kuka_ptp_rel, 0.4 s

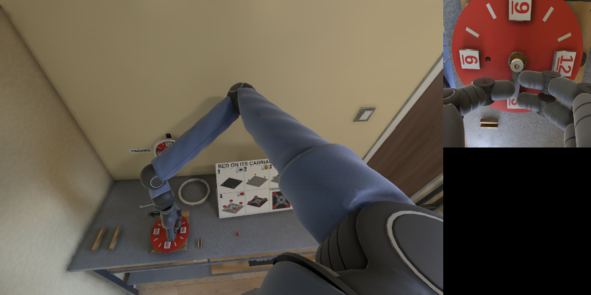R joints 89 21 -118 119 -65 -14 -148, 544 -27 52, 0 0 -100, 89 -45 0, 2, tips 0 -14 159, 15 11 160, -15 11 160. Torso joints 793. Base. Camera 132 -46 839, 67 -38 -63, -49 -87 0

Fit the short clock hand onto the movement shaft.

PTP_REL {A1 0.01, A2 0.11, A3 0.00, A4 -0.17, A5 0.03, A6 0.09, A7 -0.29}
GRIP(0.3)
